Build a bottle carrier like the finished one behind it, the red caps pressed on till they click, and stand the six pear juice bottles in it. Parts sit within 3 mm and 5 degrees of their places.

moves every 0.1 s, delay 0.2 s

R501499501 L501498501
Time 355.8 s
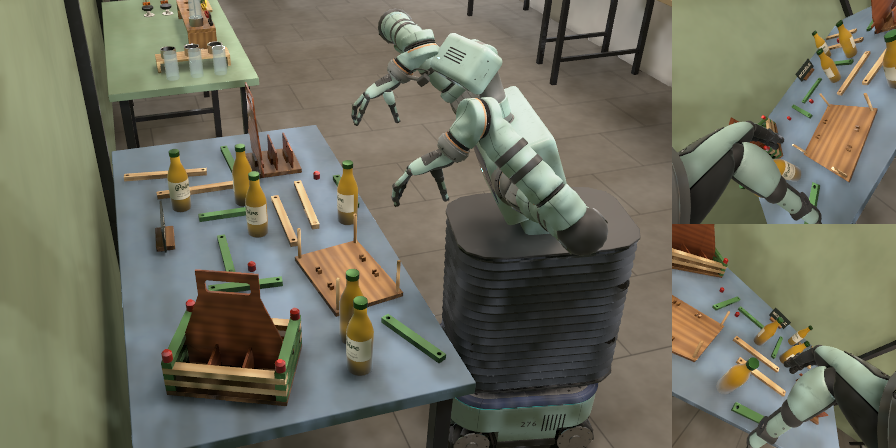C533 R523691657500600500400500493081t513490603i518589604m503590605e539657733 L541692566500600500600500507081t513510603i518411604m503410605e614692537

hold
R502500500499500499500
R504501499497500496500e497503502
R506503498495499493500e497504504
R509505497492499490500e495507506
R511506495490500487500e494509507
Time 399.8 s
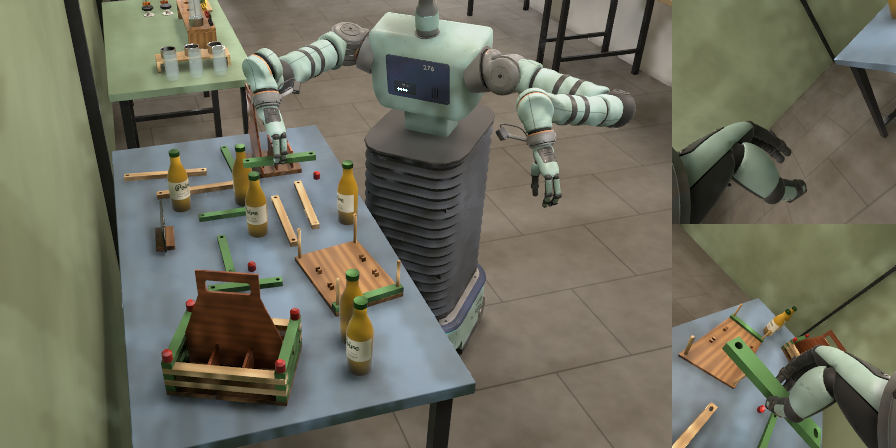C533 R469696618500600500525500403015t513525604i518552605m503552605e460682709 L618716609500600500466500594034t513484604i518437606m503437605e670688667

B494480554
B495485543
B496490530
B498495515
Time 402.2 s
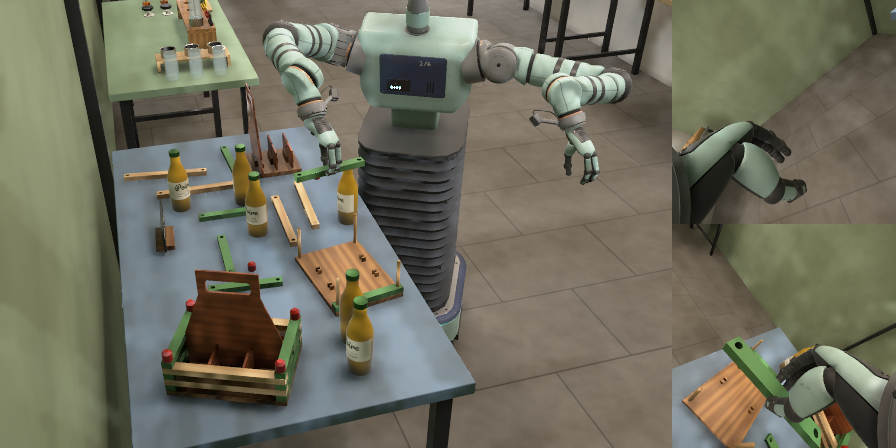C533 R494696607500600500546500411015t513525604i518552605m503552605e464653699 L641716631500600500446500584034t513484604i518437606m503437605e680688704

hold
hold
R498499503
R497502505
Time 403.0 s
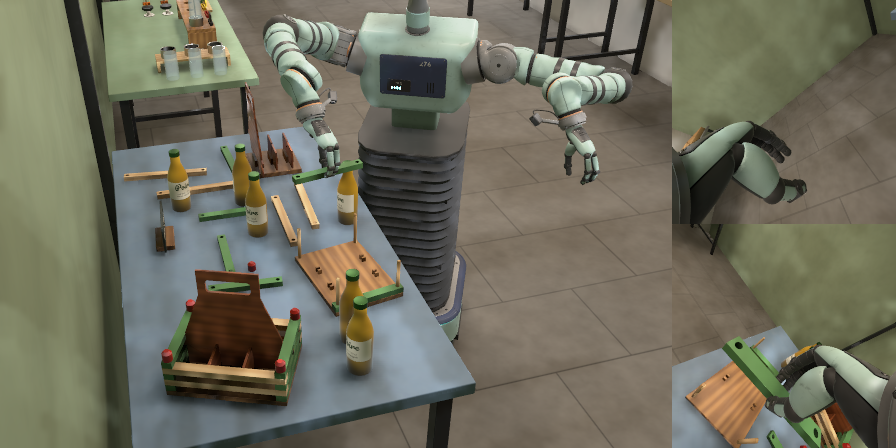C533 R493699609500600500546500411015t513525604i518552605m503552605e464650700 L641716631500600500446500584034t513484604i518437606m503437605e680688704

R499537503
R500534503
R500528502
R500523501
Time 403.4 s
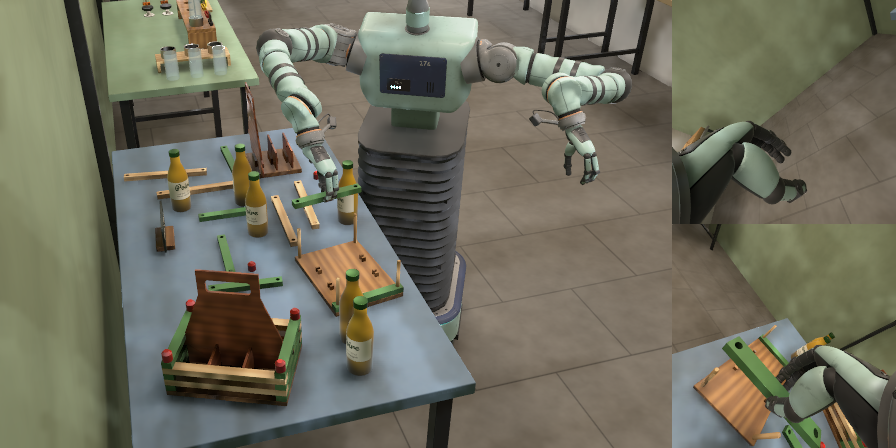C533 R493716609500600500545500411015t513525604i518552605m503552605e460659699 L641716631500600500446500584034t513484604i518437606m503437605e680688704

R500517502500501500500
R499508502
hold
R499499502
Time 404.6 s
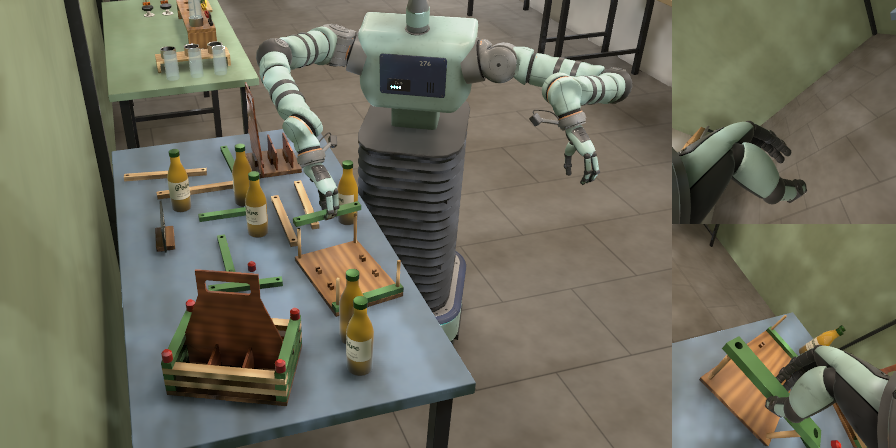C533 R493726609500600500544500410015t513525604i518552605m503552605e459664698 L641716631500600500446500584034t513484604i518437606m503437605e680688704

R500503502
R499505501
R499506501
R500504502
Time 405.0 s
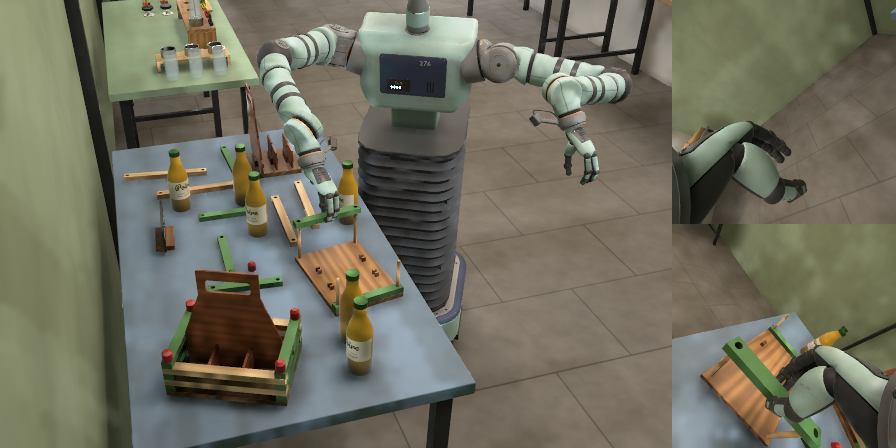C533 R493728609498600500546501411015t513525604i518552605m503552605e459665697 L641716631500600500446500584034t513484604i518437606m503437605e680688704

hold
hold
hold
hold
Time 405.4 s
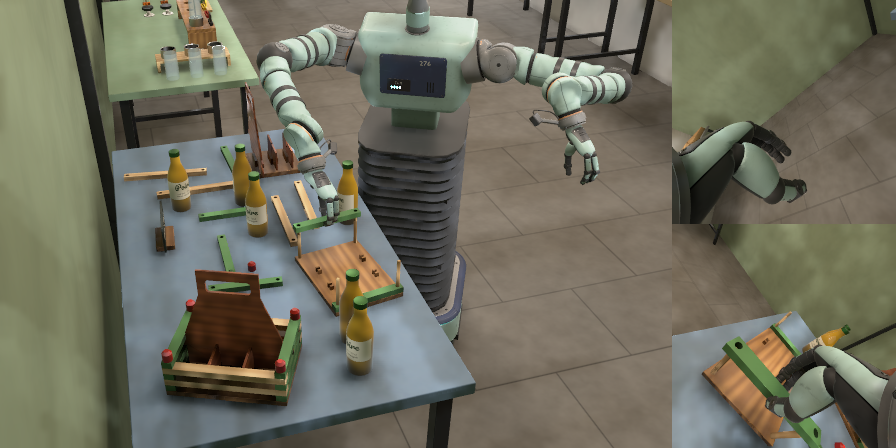C533 R493730609498600499546500411015t513525604i518552605m503552605e460667697 L641716631500600500446500584034t513484604i518437606m503437605e680688704

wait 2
R499509502e504505496
R499520502
R500524501
R500524501
R499525502
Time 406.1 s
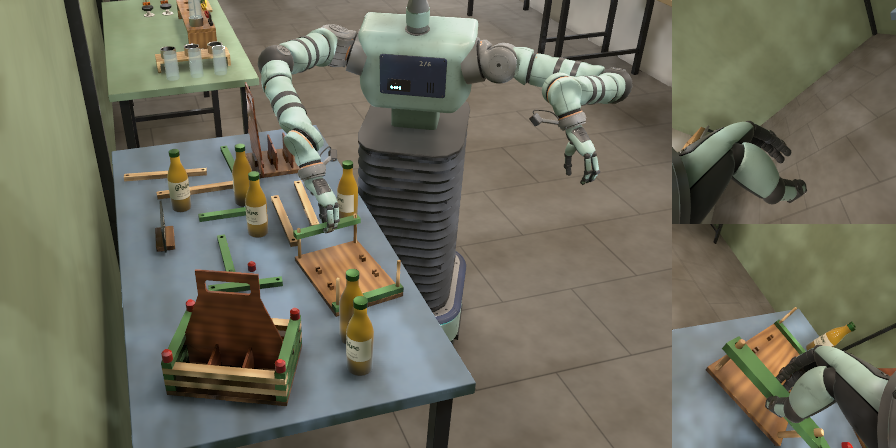C533 R493738609498600500546500411015t513525604i518552605m503552605e460670696 L641716631500600500446500584034t513484604i518437606m503437605e680688704

R500523502
R500517502
R500511502
hold
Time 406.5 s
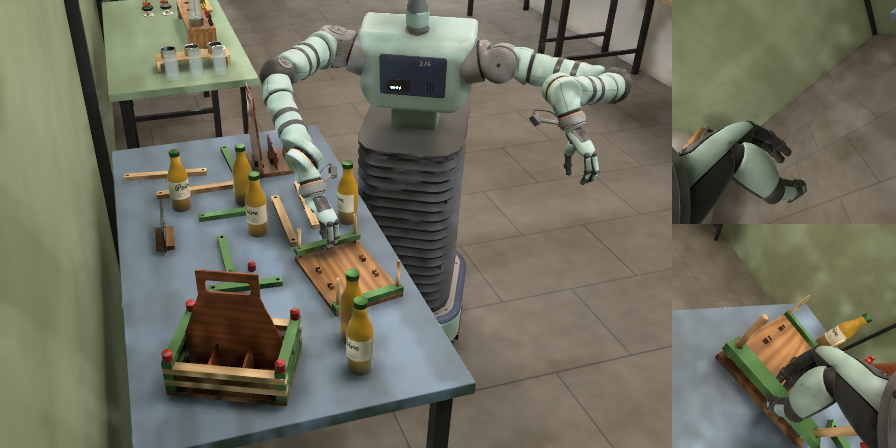C533 R493748609498600500546501411015t513525604i518552605m503552605e461676695 L641716631500600500446500584034t513484604i518437606m503437605e680688704

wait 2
Rt502511497i500493498m500496499
Rt500504499i500498499m500498499
Rt500499500i500501500m500501500
Rt500499500i500501500
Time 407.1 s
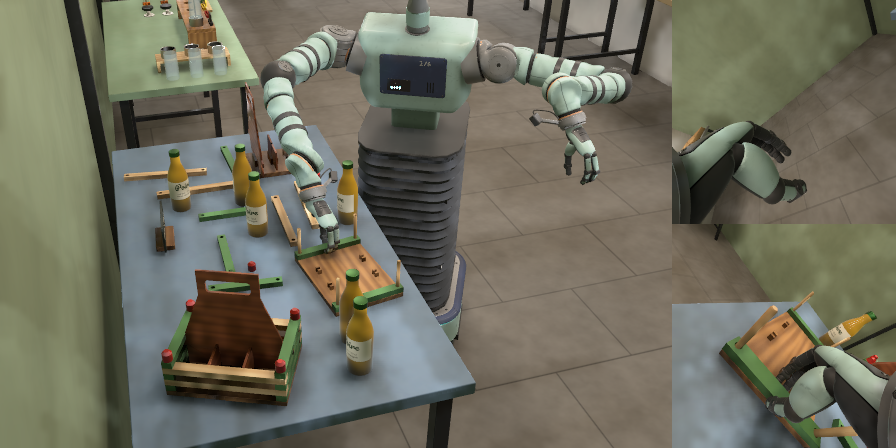C533 R493750609498600500546500411015t513525604i518552605m503552605e461678695 L641716631500600500446500584034t513484604i518437606m503437605e680688704

Rt500498500i500502500m500502500
Rt500498500i500503500m500503500
Rt500494500i500506500m500507500
Ri499507500m500508500
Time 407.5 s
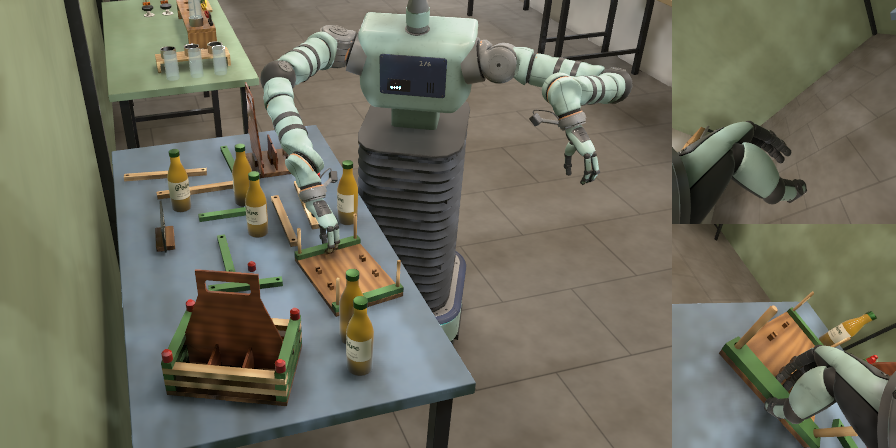C533 R493750609498600500546500411019t513522604i519554605m503554605e461678695 L641716631500600500446500584034t513484604i518437606m503437605e680688704

hold
hold
R499488502t499498500i500502500m500502500
R498477503t499494501i500506501m500506500
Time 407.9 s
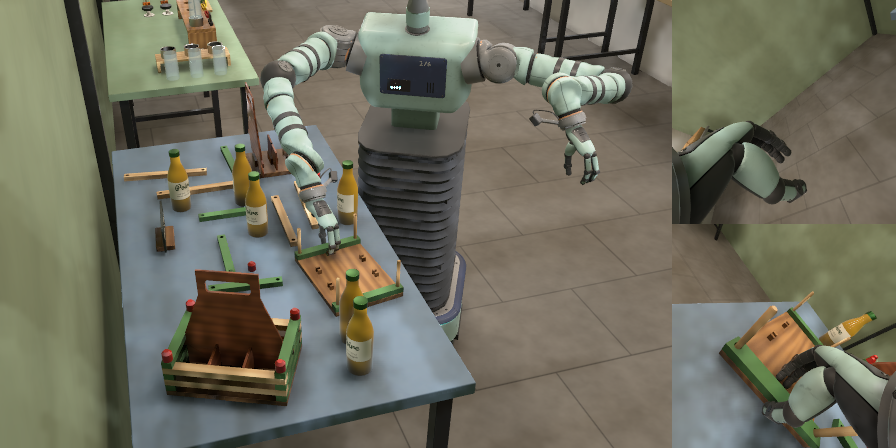C533 R493750609498600500546500411032t513517604i518561605m503561605e461678695 L641716631500600500446500584034t513484604i518437606m503437605e680688704

R494468507m500505500e494478506
R488461512500501500500t500496500i500504500
R480459518
R473461524500501499500
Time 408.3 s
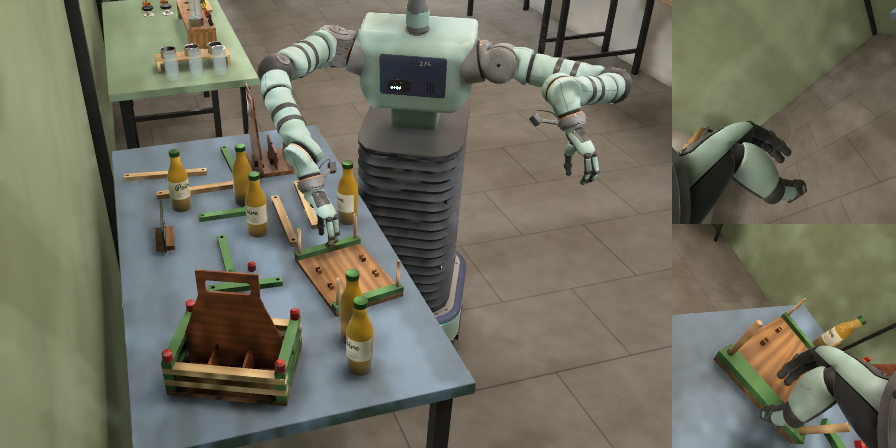C533 R491742610498600499546500411041t512513605i518566606m503566605e459671696 L641716631500600500446500584034t513484604i518437606m503437605e680688704

R469464528500502499500
R467466530
R465469530501501500500
R465471530501502500500e479486532
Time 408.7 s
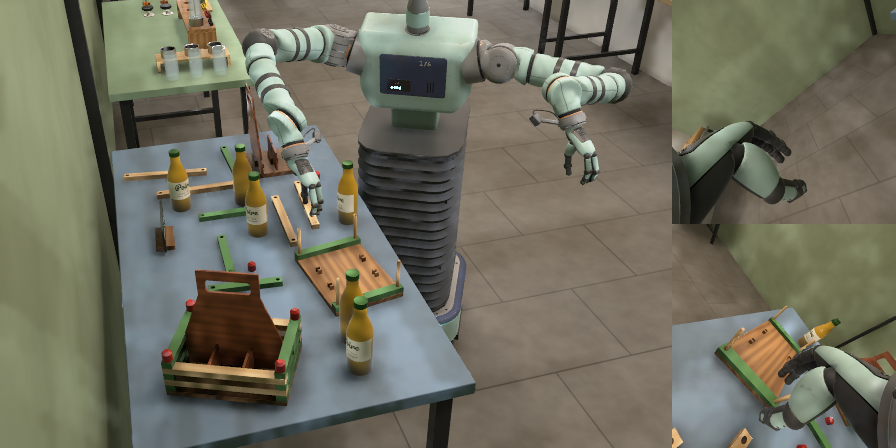C533 R481725619499600499544499410044t513511604i518567605m503567605e448659707 L641716631500600500446500584034t513484604i518437606m503437605e680688704

R464472531e480488535
R464472532501501500500e481493534
R463474532501501500500e483495535
R463474532501502500500
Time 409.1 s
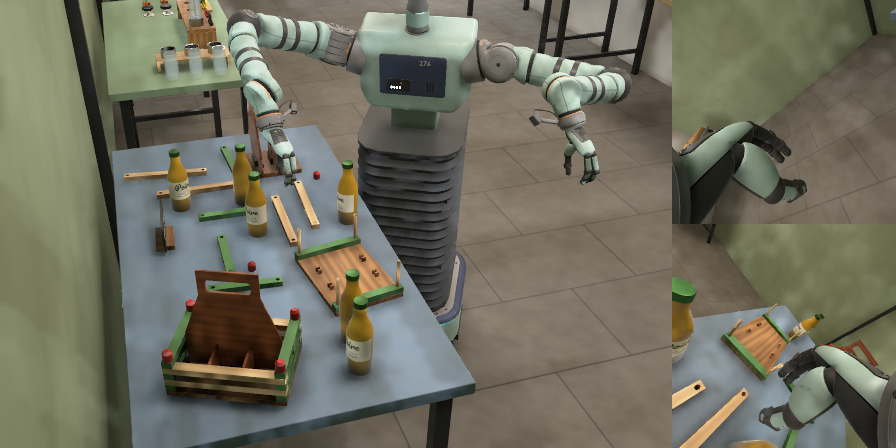C533 R466712632499600499542499409044t513511604i518567605m503567605e438653723 L641716631500600500446500584034t513484604i518437606m503437605e680688704

R463475533
R463475533500501500500
R462477533500502500500
R462478533501502499500
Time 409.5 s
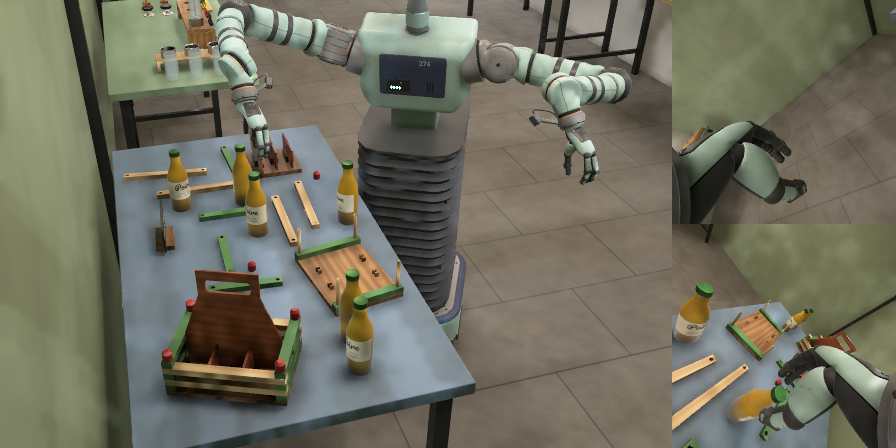C533 R450702646499600499540500408044t513511604i518567605m503567605e431651739 L641716631500600500446500584034t513484604i518437606m503437605e680688704

R461482534
R460487534501501500500
R459495535501502500500
R460503535500502500500
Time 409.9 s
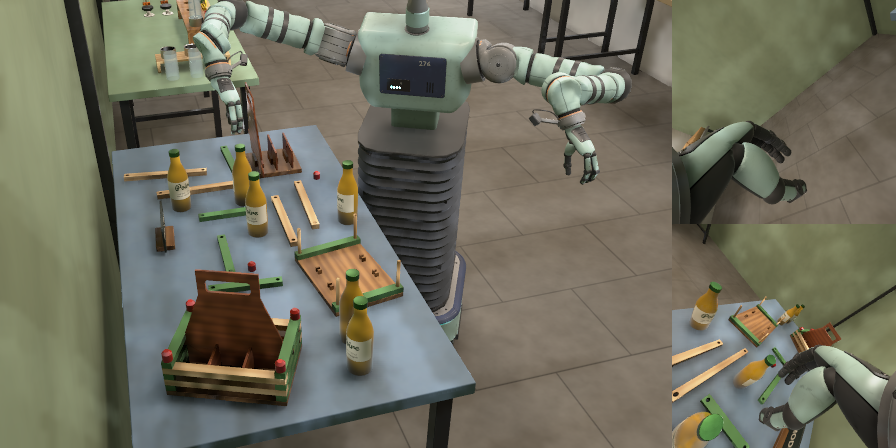C533 R434693660500600499538499407044t513511604i518567605m503567605e427653754 L641716632500600500446500584034t513484604i518437606m503437605e680688704

R463514532
R467526529501502500500
R473536524
R479542518
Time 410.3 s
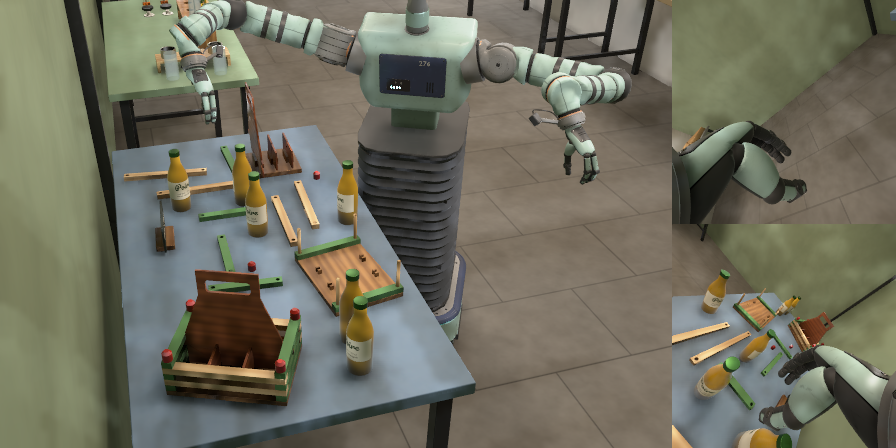C533 R416695674500600499536499407044t513511604i518567605m503567605e425657766 L641715632500600500446500584034t513484604i518437606m503437605e680688704

R485547514500502501500
R490548510
R493546507500502500500
R495543505
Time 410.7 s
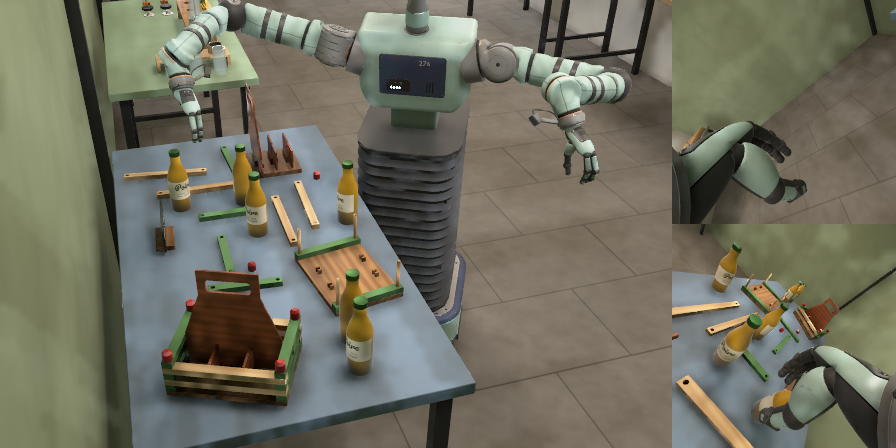C533 R406714683500600500533500406044t513511604i518567605m503567605e425660770 L641716632500600500446500584034t513484604i518437606m503437605e680688703

R498538504500501500500
R499533502
R500527501500501500500
R501521502
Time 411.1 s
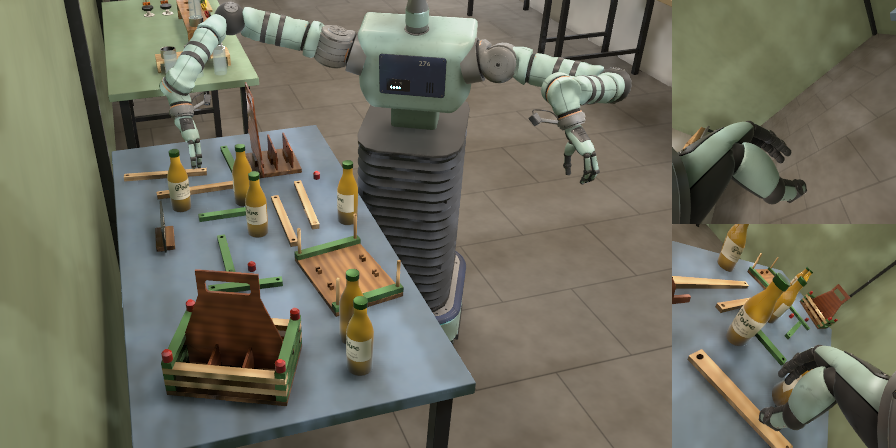C533 R404733685500600500531500405044t513511604i518567605m503567605e424662767 L641716631500600500446500584034t513484604i518437606m503437605e680688703

R501511502
hold
hold
hold
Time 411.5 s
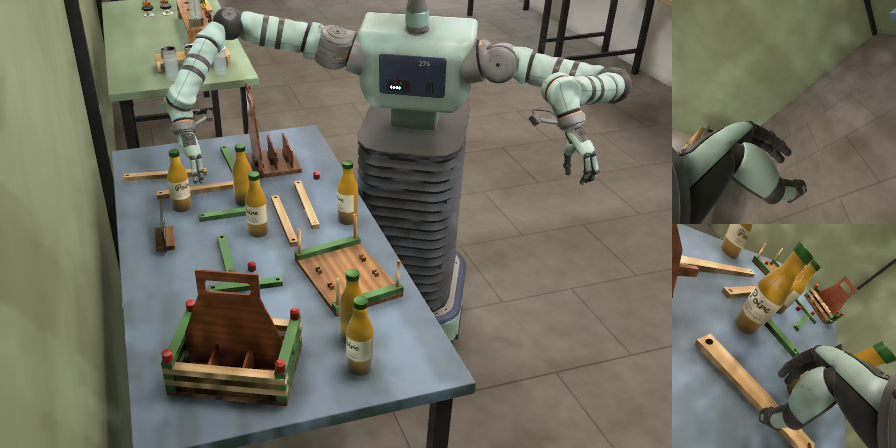C533 R404743685501600500530500405044t513511604i518567605m503567605e423664764 L641716631500600500446500584034t513484604i518437606m503437605e680688703

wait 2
R501497499
hold
R501498500
hold
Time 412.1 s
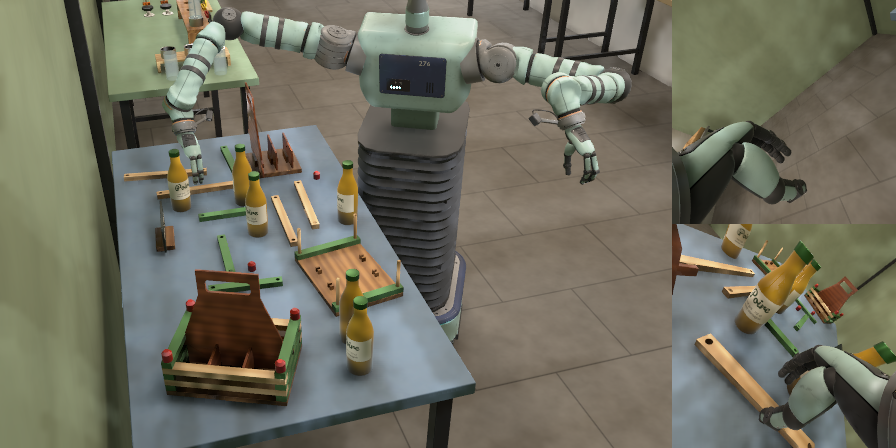C533 R404743685501600500530500405044t513511604i518567605m503567605e423664763 L641715632500600500446500584034t513484604i518437606m503437605e680688703

hold
hold
hold
hold
hold
hold
R501499501
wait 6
R501505501t500506500i500495500m500495500
R501513501500501501500
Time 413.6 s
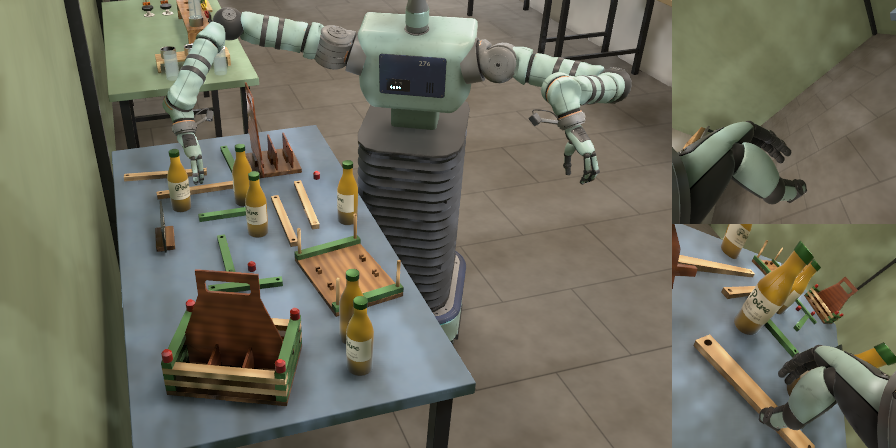C533 R404743685501600500530500405044t513511604i518567605m503567605e423664763 L641716632500600500446500584034t513484604i518437606m503437605e680688703

R501517501t500506500i500495500m500495500
R500516501t500505500i500495500m500495500
R500513501t500504500i500496500m500495500
R501508501t500504500i500496500m500495500
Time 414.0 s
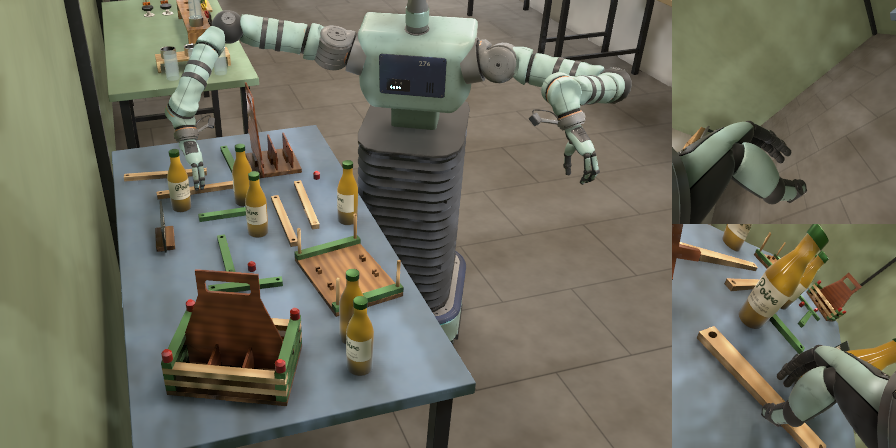C533 R404749685500600500529500404033t513517605i518562605m503562605e423666762 L641716631500600500446500584034t513484604i518437606m503437605e680688703

R501503501t500504500i500496500m500494500
Rt500504500i500496500m500494500
Rt500504500i500496500m500494500
Rt500504500i500496500m500494500
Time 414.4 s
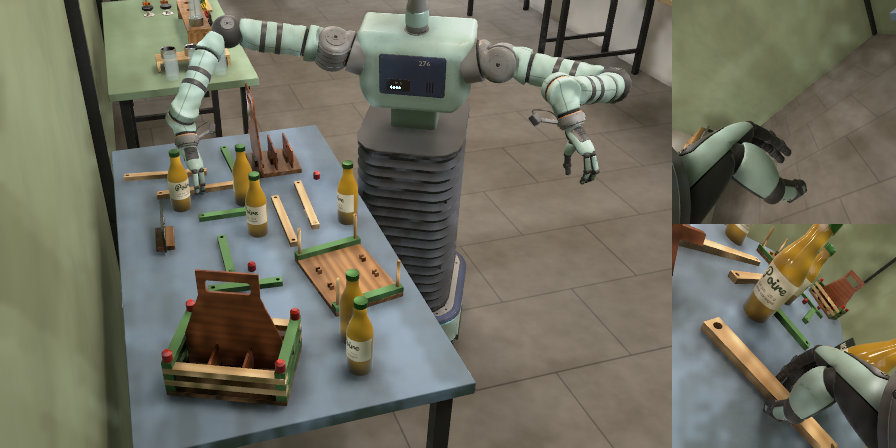C533 R404753685500600500529500404023t513521605i518557605m503556606e422669761 L641715632500600500446500584034t513484604i518437606m503437605e680688703

Rt500499500i500495500m500499500
Rt500499500i500495500
Ri500497500
Rt500509498i500498499m500496499
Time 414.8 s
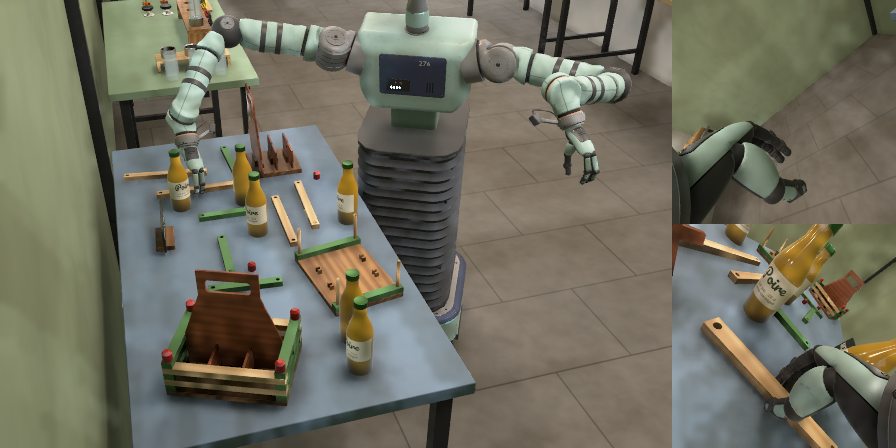C533 R404753685500600500529500404018t513522605i518553605m503552606e422669761 L641716632500600500446500584034t513484604i518437606m503437605e680688703

Rt501516496i500495498m500494498
Rt502520494i499492497m501493497
Rt503518495i499491497m501493497
hold
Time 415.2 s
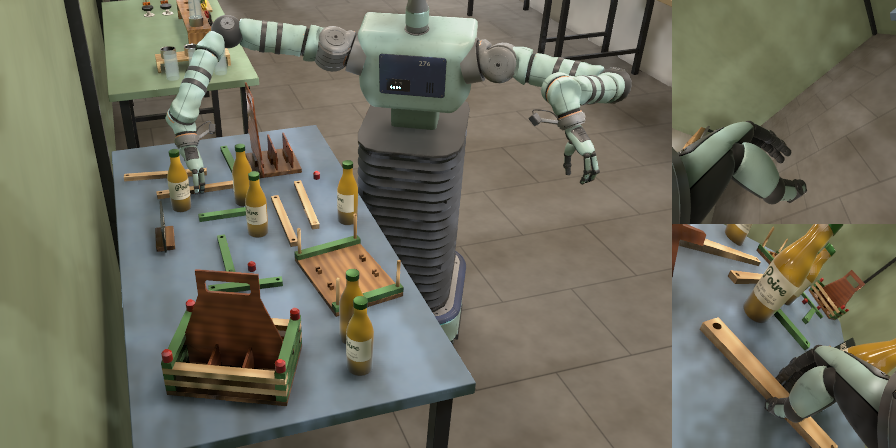C533 R404753685500600500529500404016t513524605i518552605m503552606e422669761 L641716632500600500446500584034t513484604i518437606m503437605e680688703

hold
Rt501517495
hold
Rt500517495
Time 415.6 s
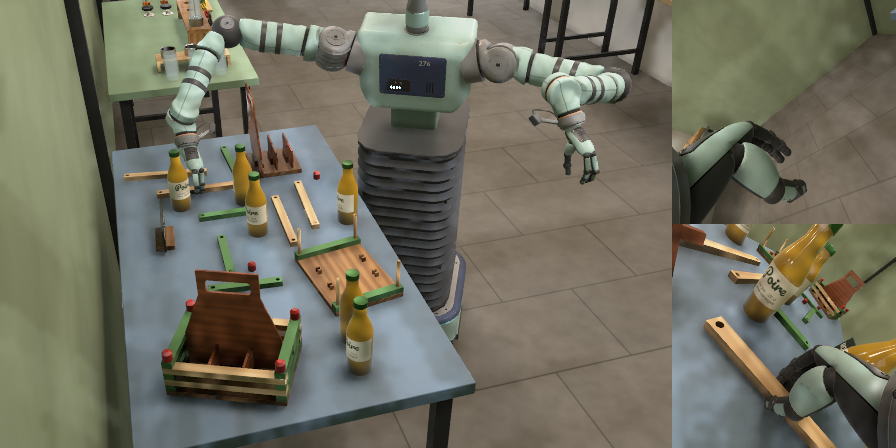C533 R404753685500600500529500404015t514524605i517552605m504552606e422669761 L641715632500600500446500584034t513484604i518437606m503437605e680688703

hold
hold
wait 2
R501488501500501500500
R501477501500502500500
